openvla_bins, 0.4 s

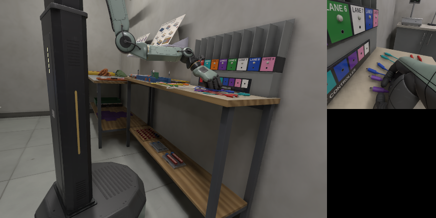R 292 -103 913, 38 82 43, 47 23 -85, 7, tips 22 38 129, 24 75 131, 8 52 89, -13 48 80. Base. Camera 934, 7 -97 -23

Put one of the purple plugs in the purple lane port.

128 128 128 128 128 128 0 128 128 128 129 124 128 128 128 128 128 128 128 128 128 128
